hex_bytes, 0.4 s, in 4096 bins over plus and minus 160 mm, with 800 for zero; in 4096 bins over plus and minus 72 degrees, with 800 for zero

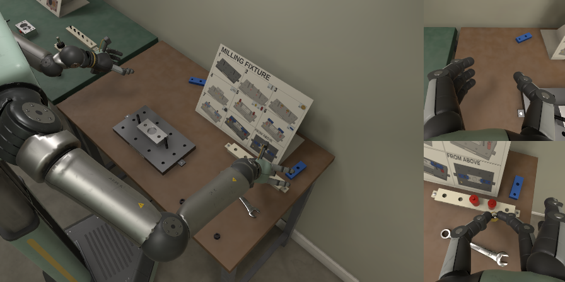R 177 1050 654, 38 77 52, 88 -12 -47, 7, tips 0 -14 145, 23 90 139, 0 11 147, -23 90 138. L -352 987 1099, 55 64 54, 67 4 -74, 72, tips 0 45 145, 23 -44 147, 0 -44 147, -23 -44 147. Base. Camera 1158, 0 81 59, 100 0 0

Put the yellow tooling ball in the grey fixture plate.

6BE32D5D47AD7E084AFFF8008008008007EB80C8007F07FA8007E68157FF8017FE8008008006D8800800800800800800800800800800800800800800800
